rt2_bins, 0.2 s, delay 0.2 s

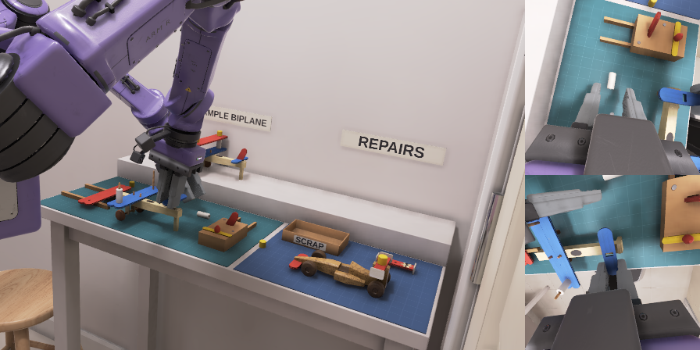R 436 -6 77, -5 17 -98, 30 -94 -18, 17. L 542 48 51, 18 -54 -82, -94 -33 1, 35. Base. Camera -89 -726 409, 71 64 -29, 69 -72 10

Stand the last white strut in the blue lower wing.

0 128 128 126 127 128 128 251 129 125 124 128 128 128 159 128 128 128
